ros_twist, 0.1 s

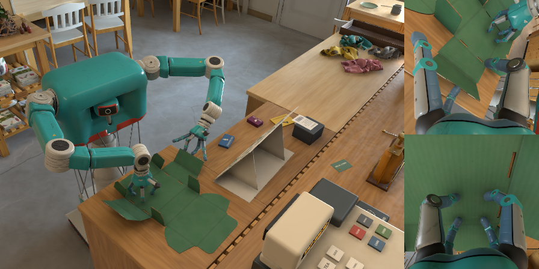R 470 -85 814, 1 -1 -100, -59 -81 0, 56, tips 0 -35 122, 38 0 123, 0 35 122, -35 0 122. L 457 179 890, 13 -74 -66, 11 -65 75, 65, tips 0 37 118, 90 0 114, 0 -41 117, -94 0 110. Base. Camera 1348 -644 1973, -55 55 -63, 68 73 5

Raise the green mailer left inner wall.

right_twist: {linear: {x: 0.000, y: 0.000, z: 0.000}, angular: {x: 0.00, y: 0.00, z: 0.00}}
right_gripper: {position: 0.060}
right_thumb: {thumb_x: 0.000, thumb_y: 0.000, thumb_z: 0.000}
right_index: {index_x: 0.000, index_y: 0.000, index_z: 0.000}
right_middle: {middle_x: 0.000, middle_y: 0.000, middle_z: 0.000}
right_ring: {ring_x: 0.000, ring_y: 0.000, ring_z: 0.000}
left_twist: {linear: {x: 0.000, y: 0.000, z: 0.000}, angular: {x: 0.00, y: 0.00, z: 0.00}}
left_gripper: {position: 0.077}
left_thumb: {thumb_x: 0.000, thumb_y: 0.000, thumb_z: 0.000}
left_index: {index_x: 0.000, index_y: 0.000, index_z: 0.000}
left_middle: {middle_x: 0.000, middle_y: 0.012, middle_z: 0.001}
left_ring: {ring_x: 0.000, ring_y: 0.000, ring_z: 0.000}
cmd_vel: {linear: {x: 0.000, y: 0.000}, angular: {z: 0.00}}
